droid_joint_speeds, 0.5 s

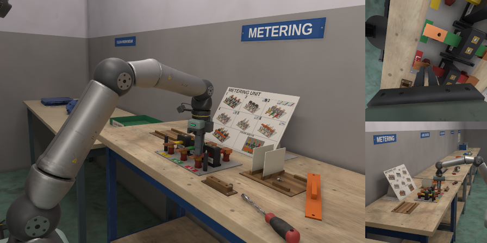R joints 3 26 15 78 -6 77 77, 593 68 69, 0 0 -100, 91 41 0, 9. Torso joints 362. Base. Camera -48 -696 385, 58 79 -21, 81 -59 4

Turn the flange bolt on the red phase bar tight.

[-0.29, -0.02, -0.42, 0.00, 0.20, -0.01, 1.96, 1.00, 0.000, 0.000, 0.000, 0.000]
